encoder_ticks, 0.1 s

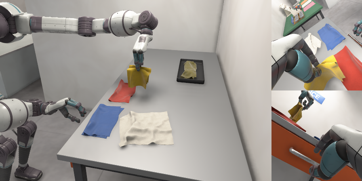R joints 85 46 -105 122 -47 -86 109, 661 -94 798, 81 2 -58, 58 1 82, 41, tips 22 27 153, 30 89 155, 6 89 155. L joints 114 20 -66 44 105 -86 -66, 936 102 1025, 0 0 -100, -1 100 0, 0, tips 22 -50 152, 24 -70 154, 9 -56 79. Torso joints 405. Base. Camera 1188 -982 1435, -22 87 -44, 97 24 0
3011,2572,849,3435,1510,1071,3283,41,22,27,153,30,89,155,6,89,155,3343,2277,1295,2554,3238,1069,1295,0,22,-50,152,24,-70,154,9,-56,79,405,0,0,2048

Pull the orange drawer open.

3011,2560,856,3401,1516,1089,3296,39,22,28,153,30,87,155,6,87,155,3343,2278,1295,2555,3239,1069,1296,0,23,-68,145,28,-52,146,9,-56,79,405,0,0,2048
